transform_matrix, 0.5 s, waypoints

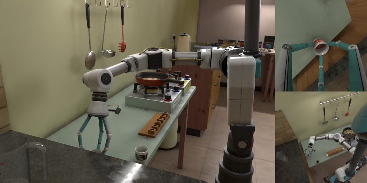R 545 290 832, -6 37 -93, -16 91 38, 54, tips 0 -33 199, 29 17 199, -29 17 199. Camera 142 1017 1357, 29 -90 -31, -95 -31 1
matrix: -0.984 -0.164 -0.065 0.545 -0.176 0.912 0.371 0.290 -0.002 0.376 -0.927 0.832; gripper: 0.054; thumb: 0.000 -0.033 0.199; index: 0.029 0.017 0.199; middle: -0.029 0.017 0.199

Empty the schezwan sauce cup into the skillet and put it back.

matrix: -0.984 -0.164 -0.064 0.544 -0.176 0.912 0.370 0.290 -0.002 0.376 -0.927 0.819; gripper: 0.060; thumb: 0.000 -0.036 0.200; index: 0.031 0.019 0.200; middle: -0.031 0.019 0.200
